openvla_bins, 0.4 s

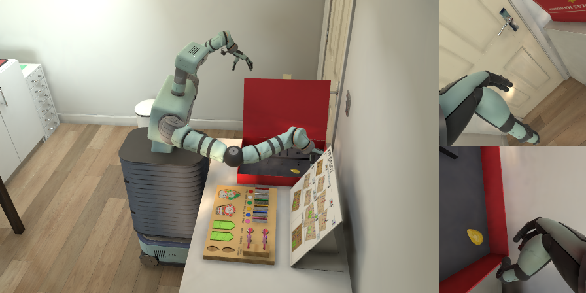R 453 103 1825, 19 97 16, 94 -23 25, 21, tips 14 16 91, 14 62 92, 5 37 63. L 128 -440 2316, 4 81 59, -99 -5 13, 81, tips 13 11 103, 18 -89 104, 4 -89 105. Base. Camera 1266, -4 -81 -59

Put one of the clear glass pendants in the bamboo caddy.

128 129 130 128 128 128 65 128 128 128 128 128 128 128 128 128 128 128 128 128 128 128 255 128 128 128 128 128 128 128 128 128 128 128 128
